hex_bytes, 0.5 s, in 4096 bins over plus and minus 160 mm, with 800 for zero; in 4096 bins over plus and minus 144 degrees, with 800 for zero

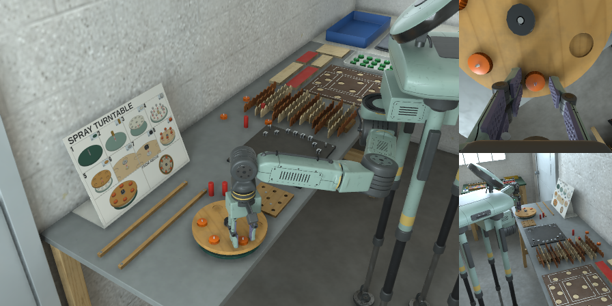R 30 929 957, 0 100 0, 96 0 29, 40. Base. Camera 992, 0 56 83, 100 1 0

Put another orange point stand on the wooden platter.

9038386C4800800800AA1800800800
